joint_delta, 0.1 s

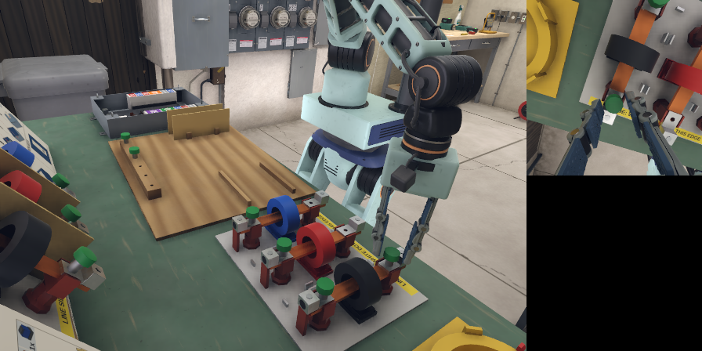R joints -27 51 45 85 -39 60 -133, 353 467 103, 1 0 -100, 57 -82 1, 36. Torso joints 411. Base. Camera 816 727 491, -50 -72 -48, -83 55 5

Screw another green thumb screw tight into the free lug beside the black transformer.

R528527555496453526246500 B500500500
